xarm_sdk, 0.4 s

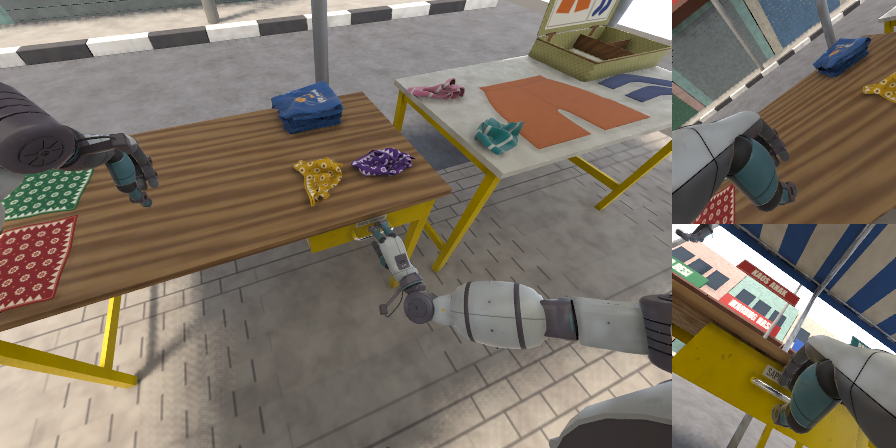R 646 -237 722, 87 13 -48, 47 6 88, 32, tips 22 31 153, 30 84 155, 6 84 154. L 685 302 1007, 1 1 -100, -100 -8 -1, 36, tips 21 -29 153, 30 -86 155, 6 -86 155. Base. Head -12 52. Camera 200 -16 1410, 60 -13 -79, -21 -98 0
right.set_servo_cartesian([646.3, -237.2, 721.6, 118.4, -0.5, 98.4])
right.set_gripper_position(231)
right.move_thumb(21.5, 31.4, 153.3)
right.move_index(29.8, 83.8, 154.6)
right.move_middle(5.7, 84.4, 154.1)
left.set_servo_cartesian([684.6, 301.9, 1006.6, -179.5, 0.4, -85.2])
left.set_gripper_position(257)
left.move_thumb(21.4, -29.5, 152.9)
left.move_index(29.8, -85.8, 154.7)
left.move_middle(5.6, -86.0, 154.7)
base.move(0.0, 0.0, 0.0)
head.move(-12.0, 52.1)

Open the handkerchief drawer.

right.set_servo_cartesian([656.0, -236.3, 716.4, 118.2, -0.1, 98.7])
right.set_gripper_position(230)
right.move_index(29.8, 83.5, 154.6)
left.set_servo_cartesian([684.8, 302.2, 1006.7, -179.5, 0.4, -85.2])
left.move_thumb(21.5, -29.9, 153.2)
left.move_index(29.8, -86.0, 154.7)
left.move_middle(5.6, -85.7, 154.2)
base.move(0.2, 0.0, 0.0)
